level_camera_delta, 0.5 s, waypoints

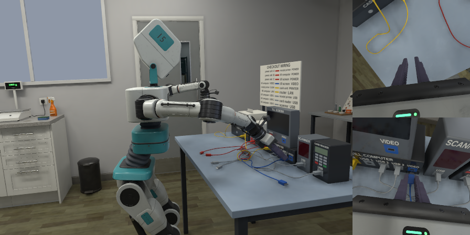R 509 398 1160, 70 70 12, 18 -1 -98, 19. L 218 301 1708, 10 99 -2, -20 0 -98, 22. Base. Camera 444, -1 15 99, 100 5 0

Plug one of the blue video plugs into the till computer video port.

R510498501500501507481 L500500500 B500500500
